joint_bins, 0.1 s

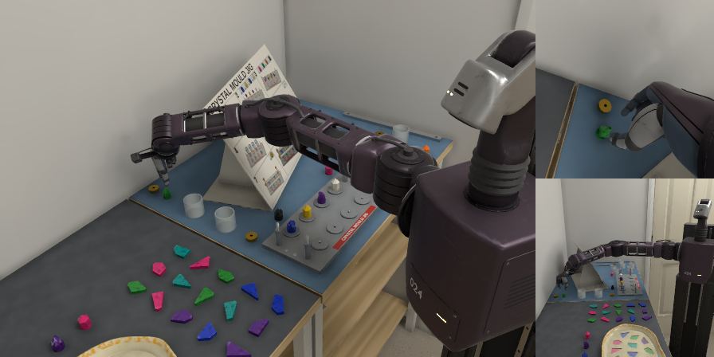R joints 92 77 -104 53 62 -65 71, 412 -688 60, -1 0 -100, 9 -100 0, 17, tips 12 18 104, 13 61 105, 6 36 62, -8 33 55, -18 33 50. Torso joints 620. Base. Camera 490 395 759, -26 -78 -57, -93 35 -6

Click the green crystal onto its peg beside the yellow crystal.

124 128 128 129 128 131 131 56 128 128 128 128 128 128 128 128 128 128 128 128 128 128 128 128 128 128 128
